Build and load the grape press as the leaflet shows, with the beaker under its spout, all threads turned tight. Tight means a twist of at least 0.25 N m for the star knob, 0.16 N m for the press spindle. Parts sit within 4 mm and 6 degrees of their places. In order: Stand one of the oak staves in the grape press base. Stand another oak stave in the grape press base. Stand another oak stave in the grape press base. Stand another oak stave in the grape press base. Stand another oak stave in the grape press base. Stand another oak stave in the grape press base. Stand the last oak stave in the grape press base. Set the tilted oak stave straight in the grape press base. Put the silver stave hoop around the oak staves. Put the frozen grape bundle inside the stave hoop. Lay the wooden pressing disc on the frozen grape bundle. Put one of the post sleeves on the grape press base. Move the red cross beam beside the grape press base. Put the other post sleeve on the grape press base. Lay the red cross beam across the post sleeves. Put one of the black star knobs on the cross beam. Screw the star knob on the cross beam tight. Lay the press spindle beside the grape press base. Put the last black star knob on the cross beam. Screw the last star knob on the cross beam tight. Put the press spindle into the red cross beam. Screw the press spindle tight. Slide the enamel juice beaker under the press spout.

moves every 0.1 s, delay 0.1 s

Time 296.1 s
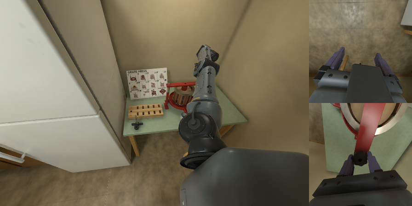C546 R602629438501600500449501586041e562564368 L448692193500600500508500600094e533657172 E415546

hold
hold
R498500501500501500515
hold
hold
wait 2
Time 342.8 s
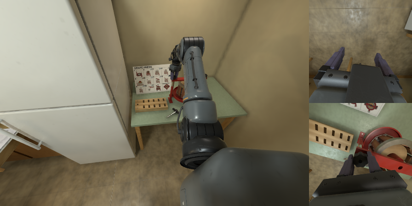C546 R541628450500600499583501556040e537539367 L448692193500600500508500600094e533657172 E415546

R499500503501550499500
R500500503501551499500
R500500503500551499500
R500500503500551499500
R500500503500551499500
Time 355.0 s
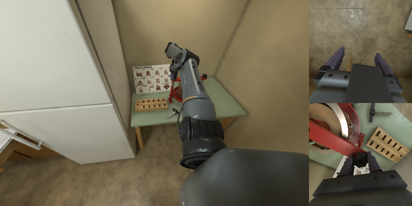C546 R541629450500600499426499432040e536556372 L448692193500600500508500600094e533657172 E415546

R500500502500552499500
R500500502500552499500
R500500502500552499500
R500500502500552499500
R500499502500552499500
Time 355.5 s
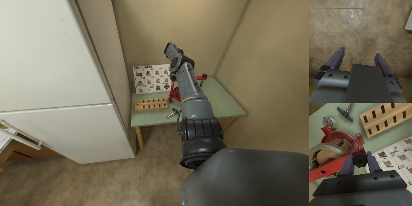C546 R541629450500600499403500523040e533561373 L448692193500600500508500600094e533657172 E415546

R500499502500548499510
R500499502500530499500
hold
hold
hold
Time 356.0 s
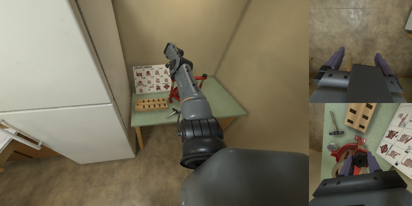C546 R541629451499600500437500578050e531563373 L448692193500600500508500600094e533657172 E415546

hold
R500501499
hold
hold
R500500500500479501500
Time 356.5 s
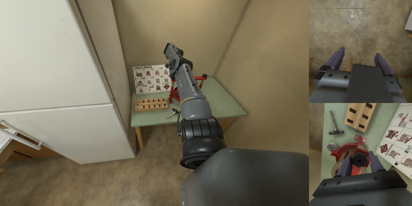C546 R541629451500600499437501578050e531563373 L448692193500600500508500600094e533657171 E415546

R500500500500457501500
R500500500500449500500
R500500500500449500500
R500500500500449500500
R500500500500449500500
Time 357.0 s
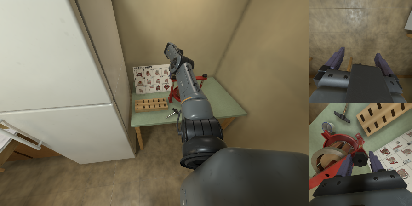C546 R541629451500600499400500509050e533560373 L448692193500600500508500600094e533657171 E415546

R500500500500449501500
R500500500500449501500
R500500500501449500500
R500500500501449500500
R500499500500449501500
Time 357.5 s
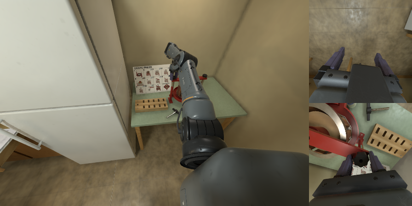C546 R541629451500600499430500429050e536557372 L448692193500600500508500600094e533657171 E415546

R500500500500449501500
R500500500500448500500
R500500500500449500500
R500499500500449501500
R500500500501453501500
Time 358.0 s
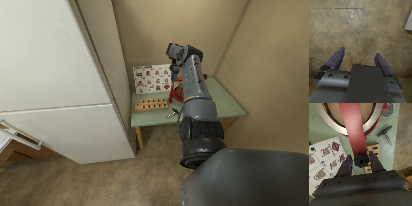C546 R541629451500600499520499402050e539549370 L448692193500600500508500600094e533657172 E415546

R500500500501471500500
R500500500500490500500
hold
hold
hold
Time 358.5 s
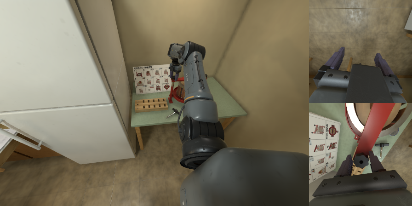C546 R541629451500600499561499421050e539546369 L448692193500600500508500600094e533657171 E415546

hold
R500500500500479500500
R500500500500457500500
R500499500500449501500
R500499500500449501500
R500500500501449501500
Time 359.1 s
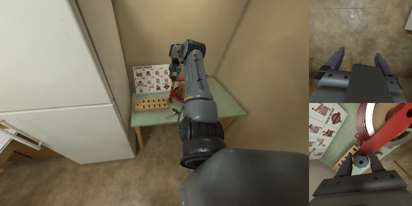C546 R541629451500600499592500462050e539543368 L448692193500600500508500600094e533657171 E415546

R500500500501449501500
R500500500500449501500
R500500500500450500500
R500500500500450501500
R500500500500449501500
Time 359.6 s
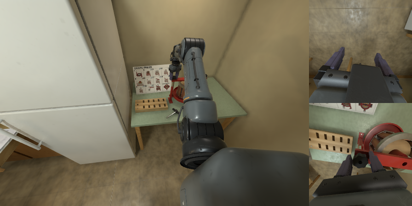C546 R541629451500600499584500555050e537540367 L448692193500600500508500600094e533657171 E415546

R501500500500449501500
R500500500500450501500
R500500500500449501500
R500500500500449501500
R500500499500450501500
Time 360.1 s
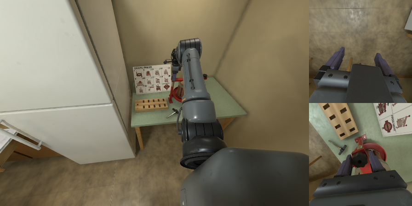C546 R541629451500600499501501600050e535542368 L448692193500600500508500600094e533657171 E415546

R500500500500449501500
R500500500500449501500
R501500500500450500500
R500500500500450500500
R500501500500449501500
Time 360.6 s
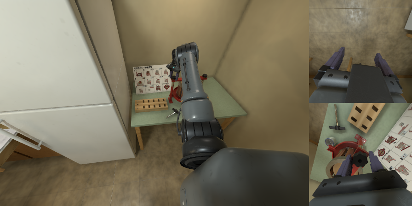C546 R541629451500600500418500557050e535547370 L448692193500600500508500600094e533657171 E415546

R500500500500449501500
R500500500500449501500
R500500499499449500500
R500501499499453500500
R500501500500471501500
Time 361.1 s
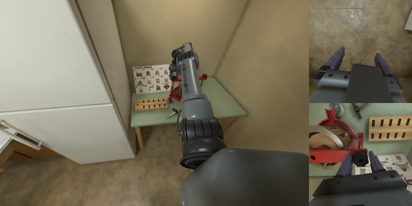C546 R541629451500600499407500464050e539556372 L448692193500600500508500600094e533657171 E415546

hold
R500500500500499500500
R500500500500500500486
hold
hold
hold
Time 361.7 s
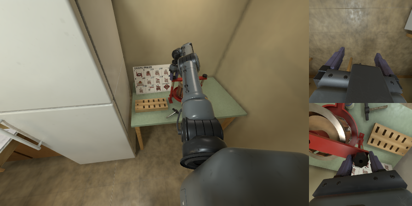C546 R541629451499600499419499441050e541559372 L448692193500600500508500600094e533657171 E415546

hold
R501500501500501499500
hold
R501500501500500500494
hold
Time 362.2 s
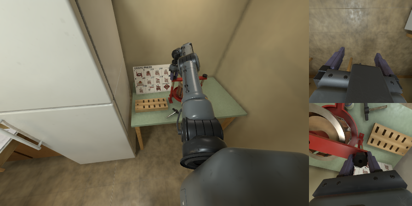C546 R541629451500600499419499442041e541559372 L448692193500600500508500600094e533657172 E415546

hold
hold
R501500501500523499500
R501500501500546499500
R501500501500554499500
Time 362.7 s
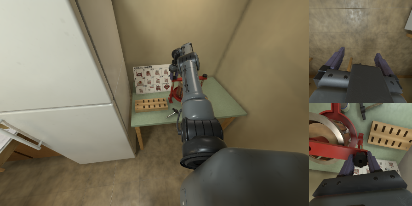C546 R541629451499600499408499462040e540558372 L448692193500600500508500600094e533657172 E415546

R501500501500554499500
R501500501500554499500
R501500501500554498500
R501500501500555498500
R500499501500555499500
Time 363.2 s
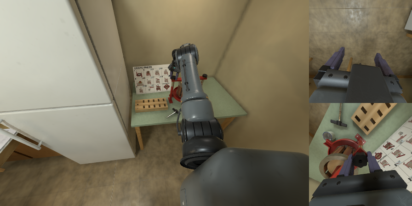C546 R541629451499600500425500566040e535547370 L448692193500600500508500600094e533657172 E415546

R500499501499554499500
R500499501499554499500
R500499501499554499500
R500500501499554499500
R499500502499555499500
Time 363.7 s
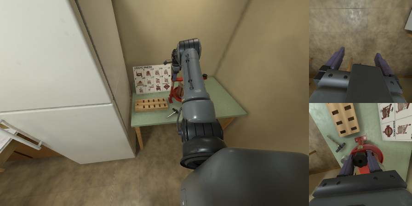C546 R541629450500600500507500600040e535542368 L448692193500600500508500600094e533657172 E415546

R499500502499551499500
R499499502500531500500
R499499502500511500500
hold
hold
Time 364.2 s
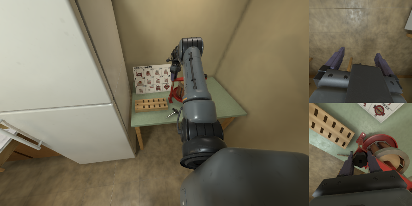C546 R541629450500600499561501579040e536540367 L448692193500600500508500600094e533657172 E415546

R499500502500523500500
R499500502500545500500
R499500503500553500500
R500500503500554499500
R500500502501554499500
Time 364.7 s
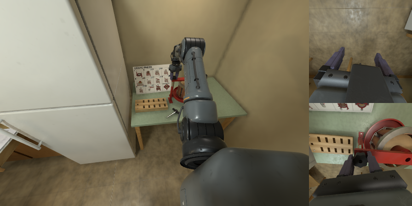C546 R541629450500600498596501528040e538540367 L448692193500600500508500600094e533657172 E415546

R500500502501554499500
R500500502500554499500
R500500502500553499500
R500500502500543499500
R500500502500533499500
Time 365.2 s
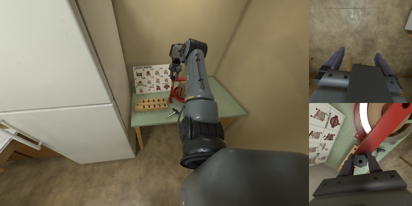C546 R541629450499600499576500435040e540543368 L448692193500600500508500600094e533657172 E415546

R500500502500528499500
R500500502500526499500
R500500502499526499500
R500500502499527499500
R500500502500527499500
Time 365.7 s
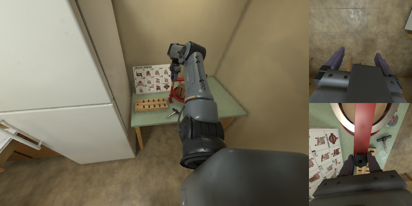C546 R541629450500600499534500406040e540546369 L448692193500600500508500600094e533657172 E415546

R500500502500525500500
R500500502500515500500
hold
R500500502500501500500
hold
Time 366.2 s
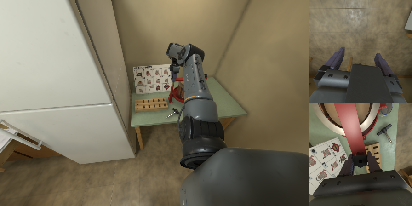C546 R541629450500600499505499400040e540549370 L448692193500600500508500600094e533657172 E415546

R500500502500502500500
R500500502500509500500
R500500502500518500500
R500500502500522500500
R500500502500523500500
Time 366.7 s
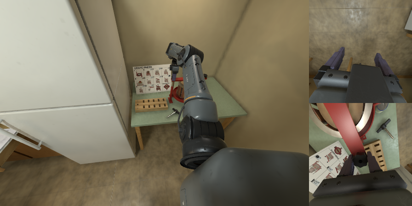C546 R541629450500600500487500401040e539550371 L448692193500600500508500600094e533657172 E415546

R500500502500523500500
R501500502499524500500
R501500502499524500500
R501500502500523500500
R501500501500514500500
